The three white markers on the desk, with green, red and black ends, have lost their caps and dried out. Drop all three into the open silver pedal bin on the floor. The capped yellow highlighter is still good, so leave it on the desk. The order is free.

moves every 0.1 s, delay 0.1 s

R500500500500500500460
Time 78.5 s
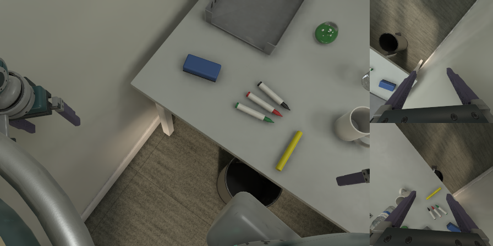C574 R587646266500600500402500483080e628583230 L433645292500600500402500483080e426586237

R496502503500498500460e499500506
R490505507500494500460e496505514
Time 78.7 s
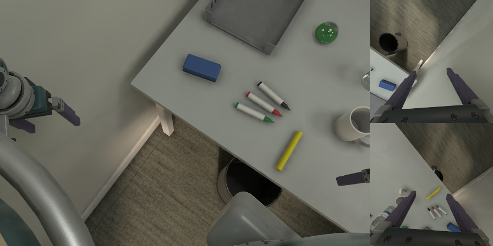C574 R586647267500600500402500481077e628583231 L433645292500600500402500482080e426586237

R486505512500492500460e492516517
R483501520500489500465
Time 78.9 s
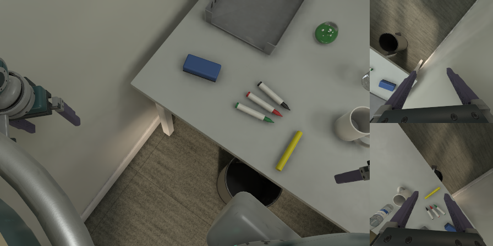C574 R584648268500600500403500477063e628583233 L433645292500600500402500482080e426586237

R481497527500487500500
R478493532501485500500e475525532
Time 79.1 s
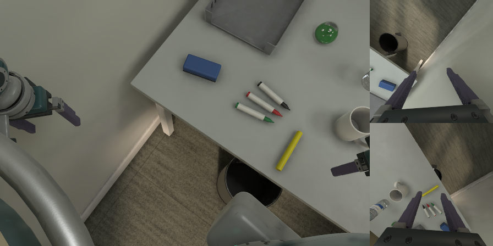C574 R579647274500600499406500467041e622593240 L433645292500600500402500482080e426586237

R476491535501484500500e476510537
R475489538501483500500e476499540
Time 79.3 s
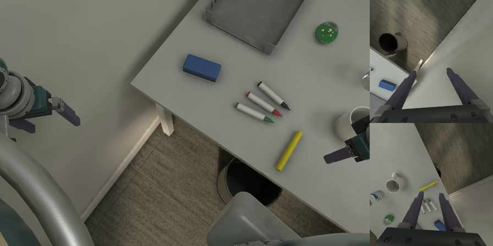C574 R576646279501600499409500459040e619596243 L433645292500600500402500482080e426586237

R476487539500482501500e477491539
R476487540501482501500e477486537
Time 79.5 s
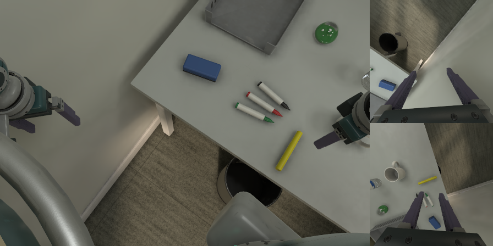C574 R570644287501600499415500447035e614596252 L433645292500600500402500482080e426586237

R477487540501483501500e476484534
R477486540501483500500e472487530
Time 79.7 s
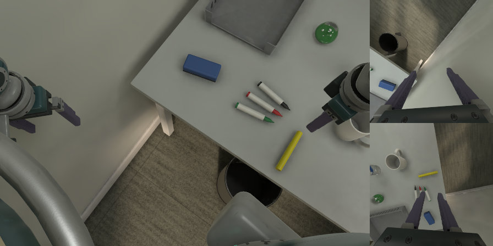C574 R564641298500600499424500434033e606591263 L433645292500600500402500482080e426586237

R477486539501482500500e468489527
R477486539501482501500
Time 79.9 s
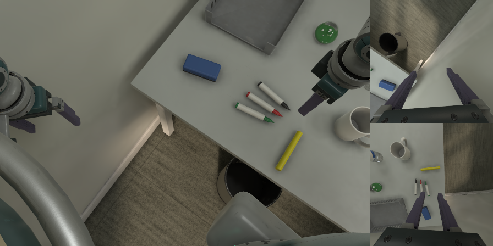C574 R559638306501600499434500425033e599589269 L433645292500600500402500482080e426586237

R477486539501483501500
R480488535502485501500
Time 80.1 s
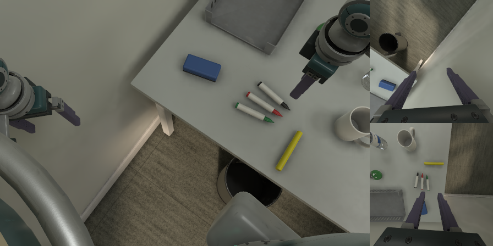C574 R555635314501600499444499417033e591586274 L433645292500600500402500482080e426586237

R484491527502488501500
R491495516501493500500
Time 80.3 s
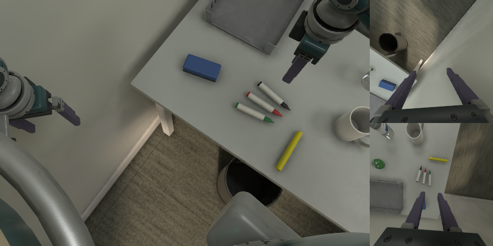C574 R551633319500600499452499412033e585583277 L433645292500600500402500482080e426586237

R496498508501497500500
hold
